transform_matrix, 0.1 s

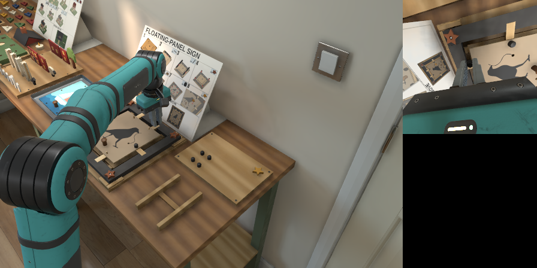R 654 -429 884, -1 -1 -100, -35 94 0, 13. Base. Camera -246 -197 1642, 68 -31 -67, -41 -91 0
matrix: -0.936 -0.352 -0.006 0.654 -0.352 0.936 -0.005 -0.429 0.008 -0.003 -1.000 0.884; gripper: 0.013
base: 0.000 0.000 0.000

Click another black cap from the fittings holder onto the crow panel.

matrix: -0.936 -0.353 -0.001 0.681 -0.353 0.936 0.000 -0.407 0.001 0.000 -1.000 0.876; gripper: 0.000
